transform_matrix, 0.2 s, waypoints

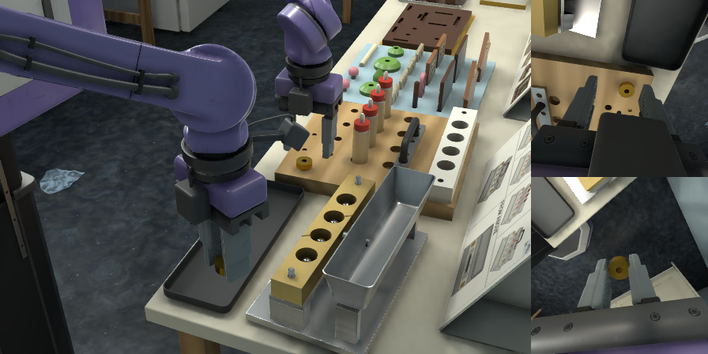R 517 -76 197, 0 0 -100, 96 -28 0, 26. L 389 313 95, 0 0 -100, -98 -19 0, 56. Base. Camera 901 -550 724, -47 68 -57, 83 55 -3
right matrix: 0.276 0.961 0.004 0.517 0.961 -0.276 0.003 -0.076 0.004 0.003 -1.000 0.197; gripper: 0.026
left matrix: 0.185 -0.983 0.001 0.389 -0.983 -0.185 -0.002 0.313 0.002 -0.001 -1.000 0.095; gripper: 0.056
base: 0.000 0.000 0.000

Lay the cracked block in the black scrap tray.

right matrix: 0.276 0.961 0.003 0.518 0.961 -0.276 0.004 -0.076 0.005 0.002 -1.000 0.197; gripper: 0.000
left matrix: 0.150 -0.989 0.001 0.433 -0.989 -0.150 -0.001 0.264 0.002 -0.001 -1.000 0.117
